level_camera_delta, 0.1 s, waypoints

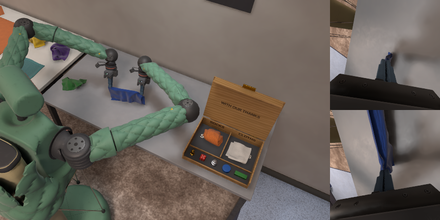R -99 1343 1229, -9 94 -34, 21 35 91, 2. L -310 1341 1284, -8 94 -34, 24 35 91, 2. Base. Camera 2258, 3 78 63, 100 -4 0

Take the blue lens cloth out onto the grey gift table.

R506507517495499501498 L503509517495500502498 B500500500
